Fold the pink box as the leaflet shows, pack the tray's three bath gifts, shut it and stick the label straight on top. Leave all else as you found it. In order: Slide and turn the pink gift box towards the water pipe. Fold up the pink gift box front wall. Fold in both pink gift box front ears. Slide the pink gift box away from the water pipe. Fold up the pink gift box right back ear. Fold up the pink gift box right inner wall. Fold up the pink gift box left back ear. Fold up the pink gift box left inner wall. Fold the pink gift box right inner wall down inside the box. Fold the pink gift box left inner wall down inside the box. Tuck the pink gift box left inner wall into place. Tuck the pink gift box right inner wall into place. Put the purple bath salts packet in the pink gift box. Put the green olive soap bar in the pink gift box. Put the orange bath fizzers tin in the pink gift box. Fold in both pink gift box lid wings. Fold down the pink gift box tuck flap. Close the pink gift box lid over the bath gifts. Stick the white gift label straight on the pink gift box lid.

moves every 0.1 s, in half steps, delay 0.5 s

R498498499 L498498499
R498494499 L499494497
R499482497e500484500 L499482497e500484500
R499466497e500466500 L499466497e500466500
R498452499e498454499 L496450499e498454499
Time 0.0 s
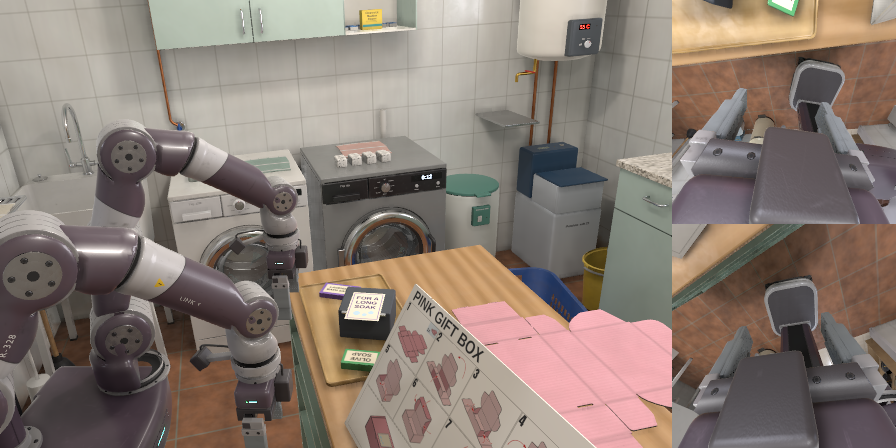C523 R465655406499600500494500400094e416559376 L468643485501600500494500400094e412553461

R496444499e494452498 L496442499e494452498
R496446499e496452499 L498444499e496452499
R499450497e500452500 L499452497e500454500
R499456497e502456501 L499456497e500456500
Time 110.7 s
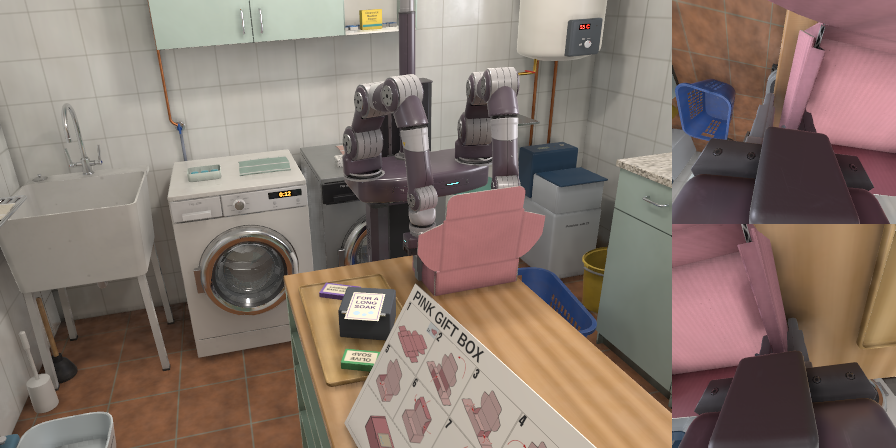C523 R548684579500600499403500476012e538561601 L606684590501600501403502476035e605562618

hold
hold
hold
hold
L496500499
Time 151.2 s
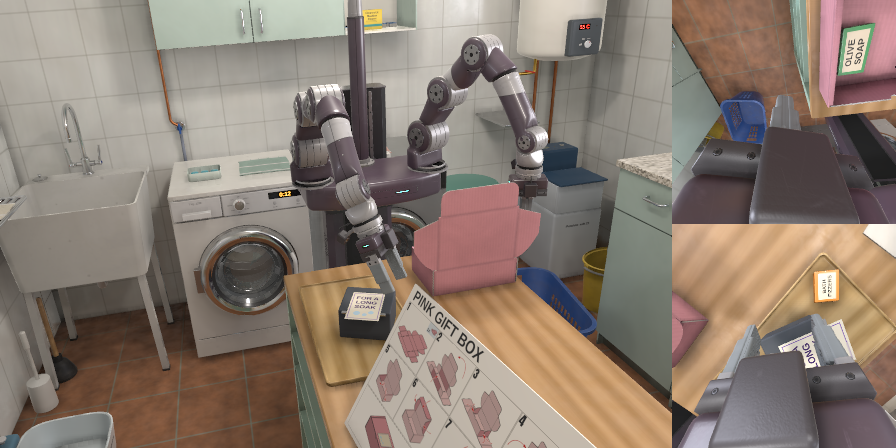C523 R525656517537590477455495411069e489564586 L622654598500600500401500511000e595542632

hold
hold
hold
hold
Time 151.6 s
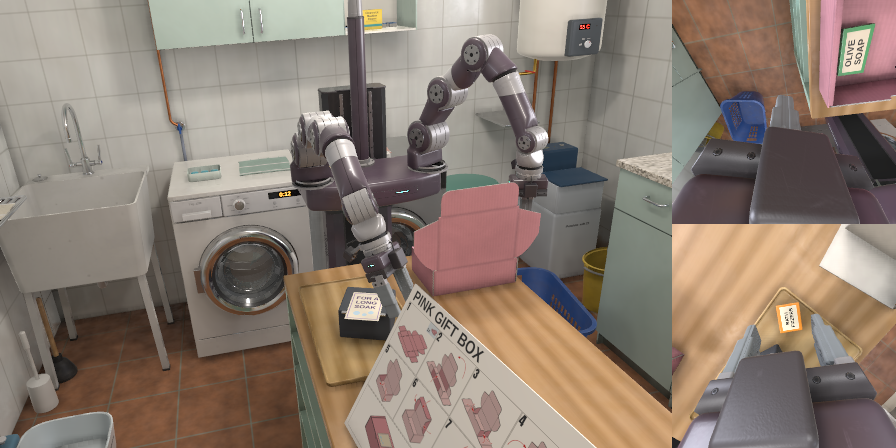C523 R527656494535590473449494414069e491581574 L622654598500600500401500511000e595542632

R500500502
R500500502
hold
hold
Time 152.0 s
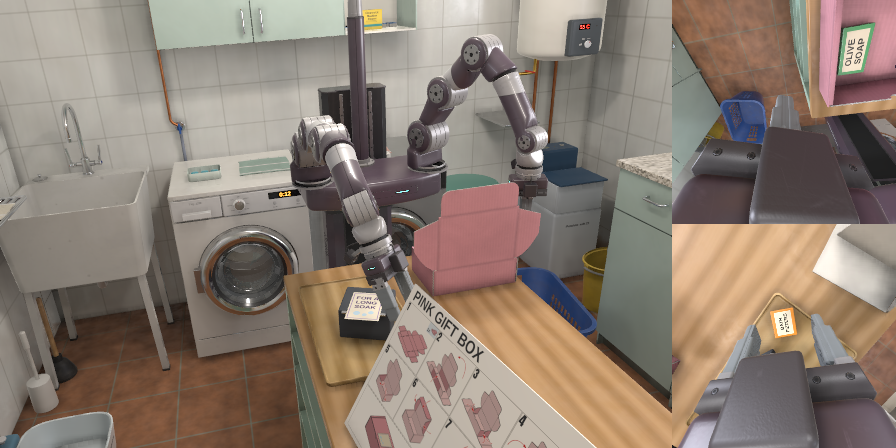C523 R527656492535589472448494415069e491584573 L622654598500600500401500511000e595542632

R500526502506500501500
R501554502510500502500
R501570502512500503500
R500570500511500505500e507586481 Le500502498
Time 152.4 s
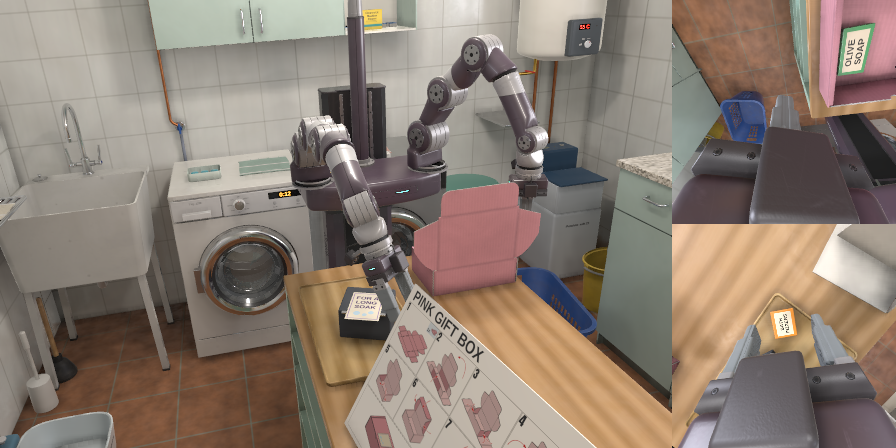C523 R528656492535589472448493415069e491584573 L622654598500600500401500511000e595542632

R500570502
R499566504502500500500
R497552503
R497538505
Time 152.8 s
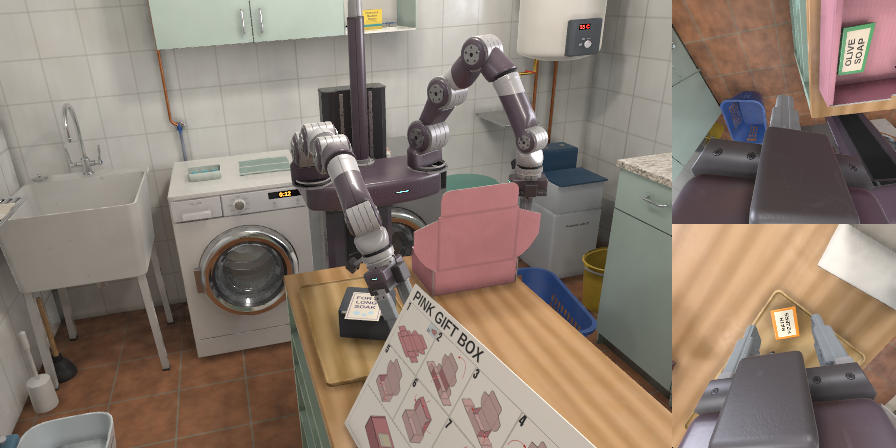C523 R528664492534591476448497414069e491590571 L622654598500600500401500511000e595542632

R497518503
R499506504500500500500
hold
R499498504500500500497
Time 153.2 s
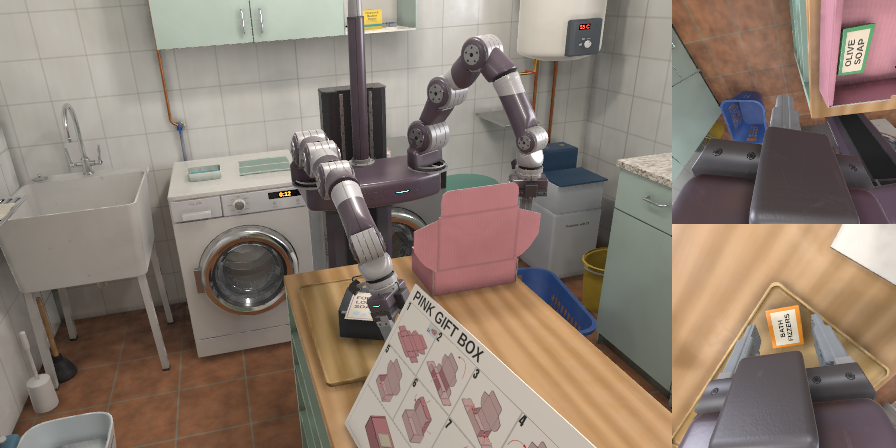C523 R528678492532593481449500414069e492605568 L622654598500600500401500511000e595542632

hold
R497496505500500500497
hold
R497496503500500500497
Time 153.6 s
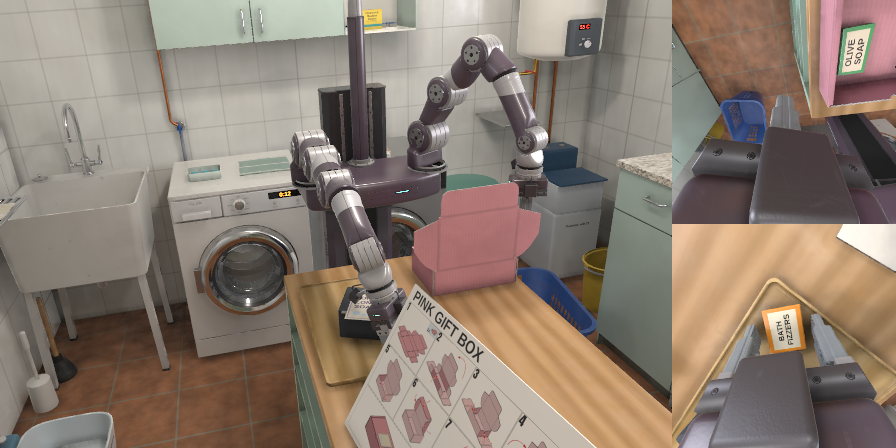C523 R528682492532593481448500414069e492611569 L622654598500600500401500511000e595542632

hold
R499500504500500500497
R499498504
R499498506500500500497
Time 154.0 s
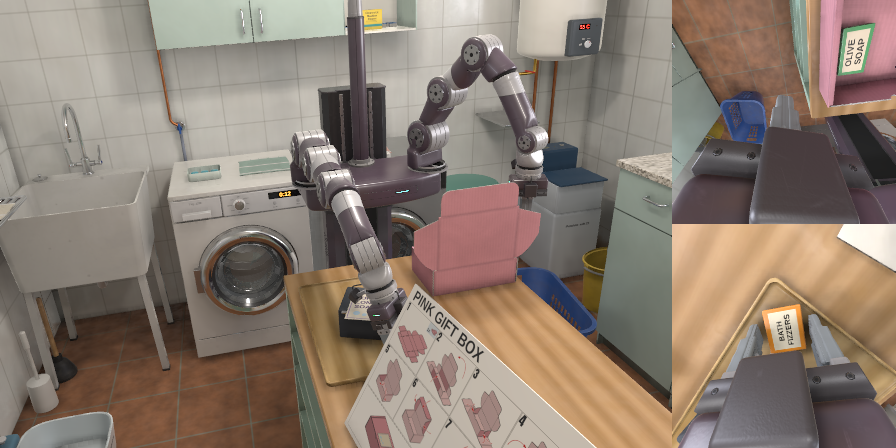C523 R528682492532593481448500414063e492611569 L622654598500600500401500511000e595542632

hold
R497496503500500500497
hold
R497498503498500500497
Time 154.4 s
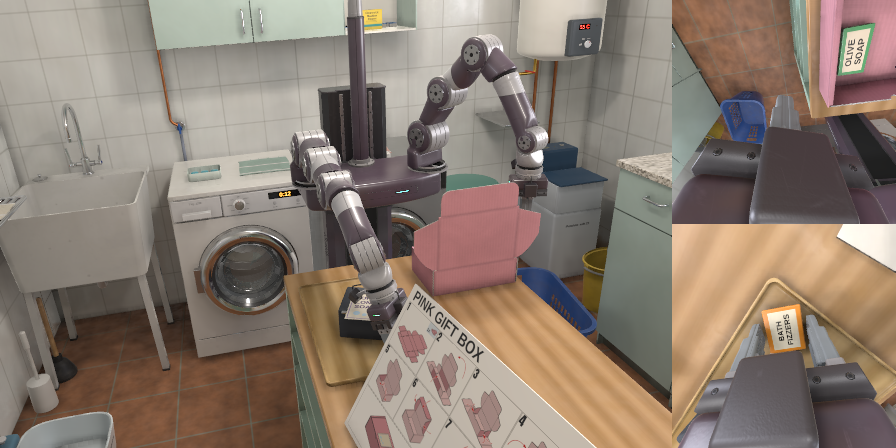C523 R528682492532593481449500414057e492612569 L622654598500600500401500511000e595542632

hold
R499498504500500500497
hold
hold
